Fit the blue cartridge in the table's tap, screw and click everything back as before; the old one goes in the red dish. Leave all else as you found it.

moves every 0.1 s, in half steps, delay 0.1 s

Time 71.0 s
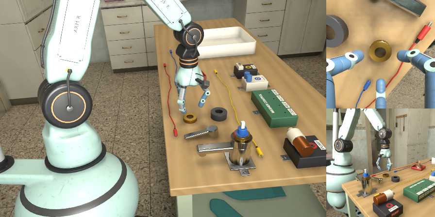C532 R513623452500600500400500501062t500461646i533519646m466520647e457498430

hold
R500498500
hold
R500508500
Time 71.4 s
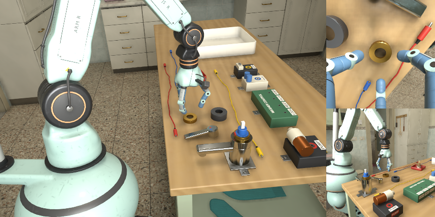C532 R513623452500600500400500501062t500461646i533519646m466520647e457497430

R502526498
R502538496
R502544498
R502540500t500504500i496498500m504497500
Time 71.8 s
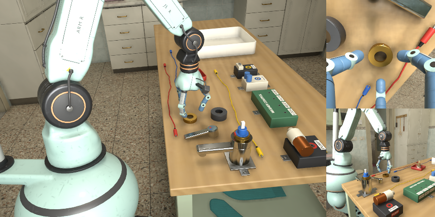C532 R514629451500600500400500501062t500461646i533519646m466520647e462500432

R500532500
R500520500t500504500i496498500m504497500
R500508500t500504500i496498500m504498500
R500504500t500504500i496498500m504498500
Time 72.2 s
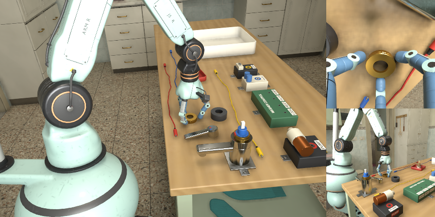C532 R514635451500600500400500501051t500466646i529517646m471517647e465502434

Rt500504500i496498500m504498500
Rt500504500i496498500m504498500
Rt500499500i500499500m501500500
Rt500507498i490494496m511494496
R500490498t500516494i480488490m521488490
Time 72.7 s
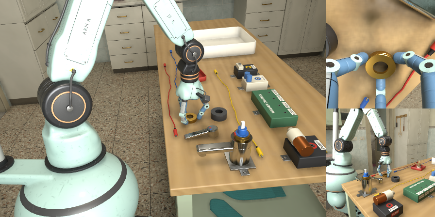C532 R514635451500600500400500501046t500469646i527515646m473515646e466502434

R500468498t500522491i473485486m527484486
R500438500500502500500m526485487
R500414500500504500500t500520492
R500400500500508500500m526486487
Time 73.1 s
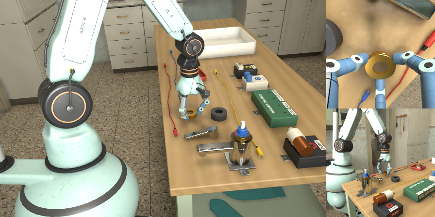C532 R514626451500600500400500502043t500470646i525515645m474514646e458498429

R500394500498510500500
R504398494498512500500
R513406480500516502500
R526426457500518502500
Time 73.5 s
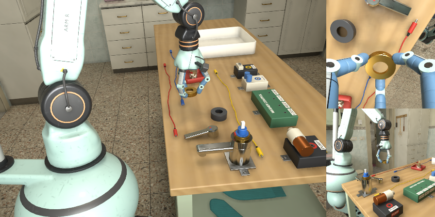C532 R515600449500600500401500512043t500470646i525515645m474514646e445492422

R540454431500518500500
R549480414500520500500
R551496408500520500500
R551500408498518500500
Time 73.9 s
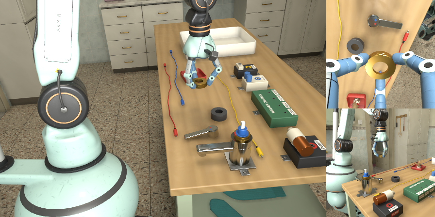C532 R525594431500600501404500527043t500470646i525515645m474514646e448492419

R549502410498518500500
R551502408498518500500
R551502406498518500500
R551502408498518500500
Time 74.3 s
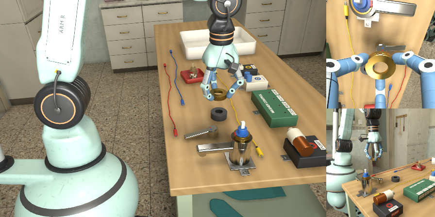C532 R534594414500600501408499538043t500470646i525515645m474514646e458494415

R551502410498518500500
R539512429498514498500
R521528463
R508526486
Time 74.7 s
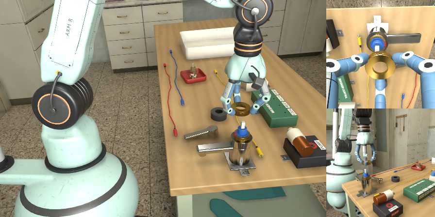C532 R544597396500600500413500549043t500470646i525515645m474514646e467497410

R502512498500502500500
hold
Ri475486488m527487487
hold
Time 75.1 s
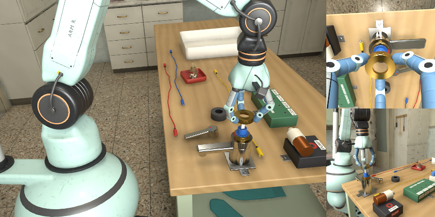C532 R544598396500600500413500550043t500470646i525515645m474514646e468497410

R498508500
R498522500
R498532500
R500536500
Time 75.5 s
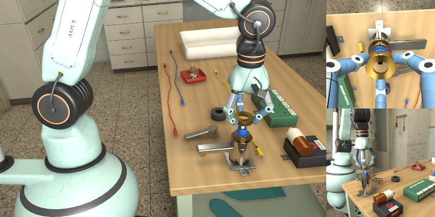C532 R544602396500600500413500550043t500471646i526515646m475515646e469498410

R500532500
R500526500i473487487m526486487
R498522500
R498520500
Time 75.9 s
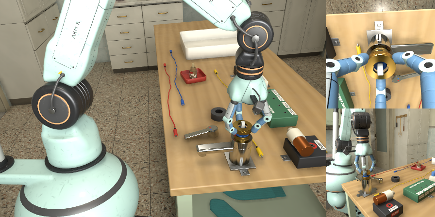C532 R544609396500600500413500550043t500471646i526515646m474515646e472499410

R500518500
R500516500
R500512500
R500512500
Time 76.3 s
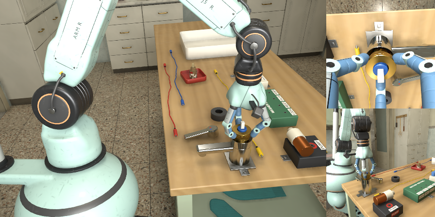C532 R544611396500600500413500550043t500471645i525515646m474515646e474500410

hold
hold
R498504500500544500500
R498504500498590500500
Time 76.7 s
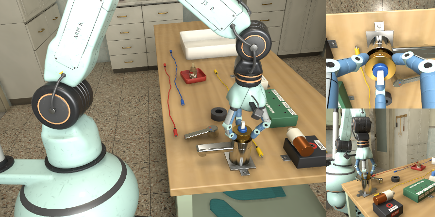C532 R544612396501600500421500561043t500471645i525515645m474515646e474500410

R498504500498606502500
R498504500500610502500
R498504500500608500500
R498504500500608500500
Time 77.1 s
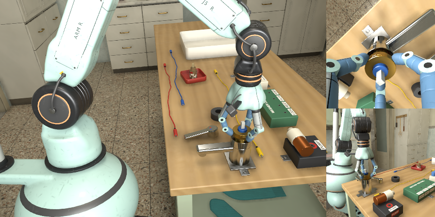C532 R544612396501600500488500599043t500471645i525515645m474515646e474500410

R498504500500610500500
R498504500500610502500
R500504500500608502500
R500504500500610502500
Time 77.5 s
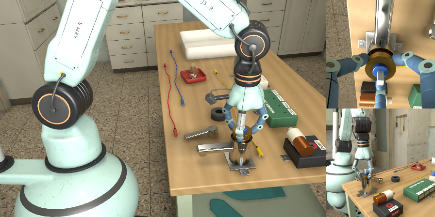C532 R544612396500600500557500582043t500471645i525515646m474515646e474500410

R498504500500606500500
R500504498500610500500
R500502498500610502500
R500502498500610502500
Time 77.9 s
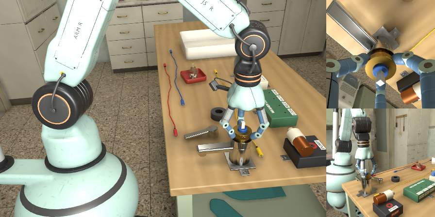C532 R544612396501600500599499515043t500471645i525515646m474516646e474500410

R500504498500608500500
R498502498500608500500
R498502498500608500500
R500502498500608502500
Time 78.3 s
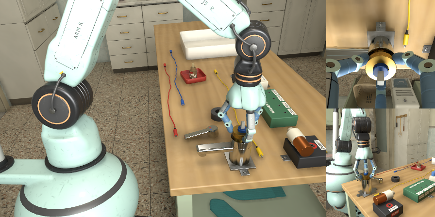C532 R544612396501600500572500431043t500471645i526515646m475516646e474500410

R500502498500610502500i473488487m526485487
R498502498498608500500
R498502498498610500500
R498502498500610500500
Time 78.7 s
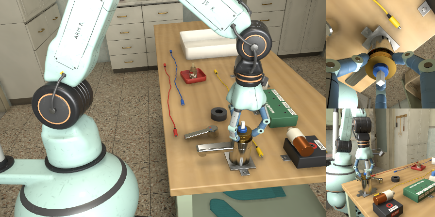C532 R544612396500600500498500400043t500471645i526515646m474515646e474500410

R498502498500608500500
R498502498500608500500
R498502498500608500500i472489487
R498500498500608500500
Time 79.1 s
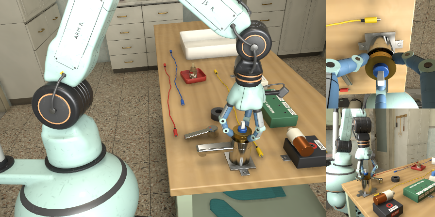C532 R544612396500600500434500425043t500471645i526515646m474515646e474500410

R498500498500610502500
R496500498500602502500t500515494i479491491m520489491
R496498500500562500500t500505499i493497498m507496498
R498496500500512500500t500499500i501500500m500501500
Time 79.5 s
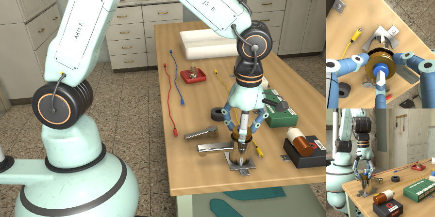C532 R544612396500600500400500491043t500470646i525515646m474515646e474500410

R498496500500458500500t500497500i503502500m498502500
R498498500500418500500m498502500
R500498500500398500500
R500498500500396500500
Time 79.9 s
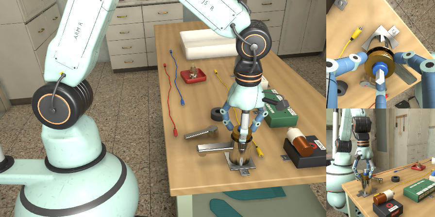C532 R544611396500600500412500453050t500466646i528516646m471517646e474500410

R500500500500396500500
R500500500502396500500
R500500500502398500500
R500500500500396500500
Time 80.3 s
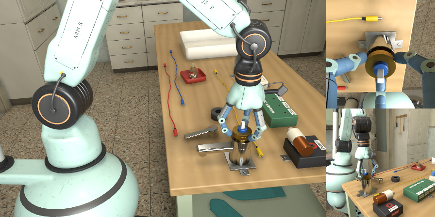C532 R544611396500600500481500402051t500467646i529517646m471517646e474500410

R500500500500396500500i501500500
R500500500502396500500
R500500500502396500500
R500500500500394500500
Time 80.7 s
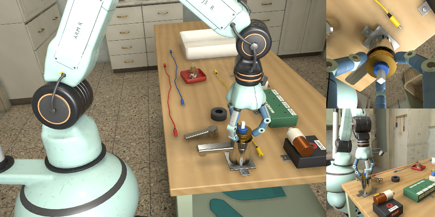C532 R544611396500600500557500418051t500467646i529517646m471517646e474500410

R500500500500398500500
R500500500500398500500t500499500i501501500m499501500
R500500498500396500500
R500500500502396500500t500498500
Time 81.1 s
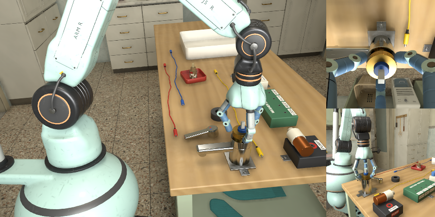C532 R544611396500600500596500473052t500466646i530517646m470517646e473500410

R500500500502396500500
R500500500500396500500t500499501
R500500500500398500500
R500500500500396500500m499500500
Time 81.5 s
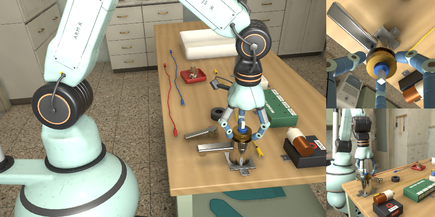C532 R544611396500600500581500558054t500464647i530518646m470518646e473500410

R500500500500398500500
R500500500500396500500t500505500i497498501m504498501
R500500500500396500500
R500500500502404500500t500506500i496498500m504498500
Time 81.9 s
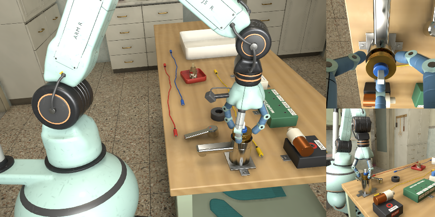C532 R544611396500600500526500597051t500467647i529517647m471517647e473500410

R500500500500438500500t500505500i495497500m500500499
Rt500501500i495497500
R500500502500498500500t500505498i495497498m508496498
Rt500513495i485491493m519489493
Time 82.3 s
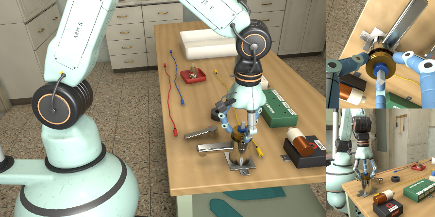C532 R544611396500600500489500599046t500470647i526515647m471516647e473500410

R500500500500508500500t500522491i476486487m527485487
R500500500500544500500t500523490i474485486m528484486
R500500500500584500500i474486486
R500498500500600500500i473487486
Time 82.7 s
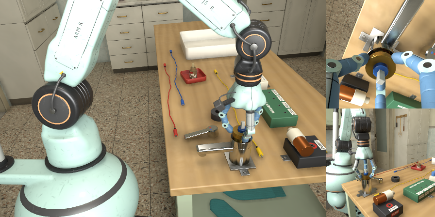C532 R544611396500600500512500599043t500471646i526514646m474516646e474500410

R500498500500604500500
R500498500500604500500m527483486
R500498500500602500500
R500498500500606500500
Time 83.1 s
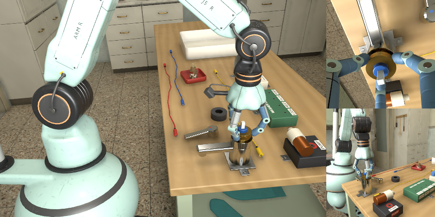C532 R544612396500600500585500553043t500472646i526514646m474516646e473500410

R500498498498606500500
R500498498498604502500
R500498498500606500500
R500498498500604500500
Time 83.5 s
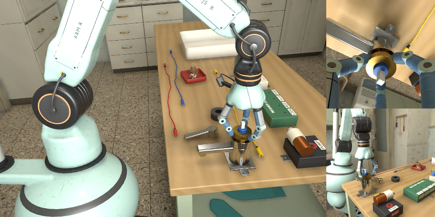C532 R544612396500600500599500486043t500472646i526514646m474516646e474500410

R500498498500604500500
R498500498500604500500
R498498496500606500500
R498498496500604502500i472488486m526483487
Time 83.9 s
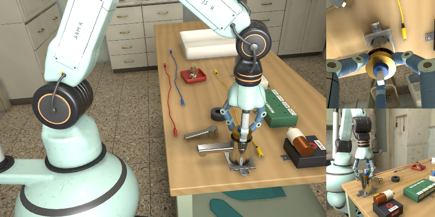C532 R544612396500600500559500419043t500472646i526514646m474515646e474500410

R498500498498604502500
R498498498498606500500
R496498498500604500500
R496500498500602500500
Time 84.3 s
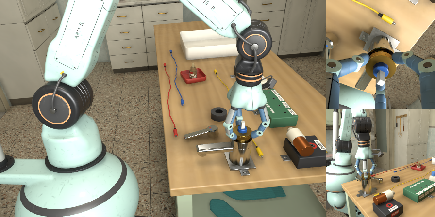C532 R545612396500600500474500404043t500471646i526514646m474515646e474500410

R496500498500602502500
R496498498500606502500
R496498498498606500500
R496500500498604500500
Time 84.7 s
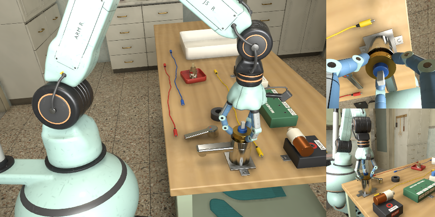C532 R545612396500600500413500451043t500471646i525514646m473515646e474500410

R496500500500598500500t500517494i479491491m521487491
R496498500500558500500t500506499i492497498m507495498
R496498500500508502500t500499500i501500500m499500500
R498500502500456502500t500497500i503502500m498502500
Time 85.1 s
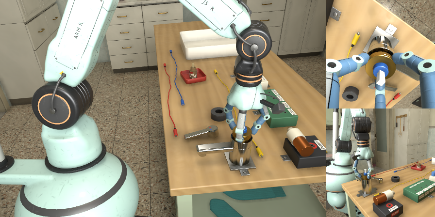C532 R544611396500600500400500492045t500469647i526515647m472514647e474500410

R498500502500416500500t500496499i504502500m497503500
R498500500500400500500
R500500500500394500500
R502500500502394500500i501501500
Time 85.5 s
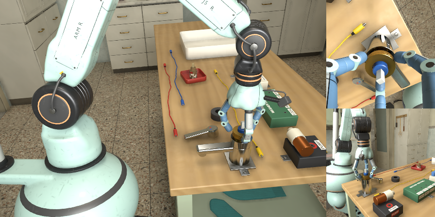C532 R544612396500600500430500429053t500465646i530517647m469517647e474500410

R500500500502398500500t500499500i501501500
R500500500500398500500
R500500500500396500500
R500500500502396500500
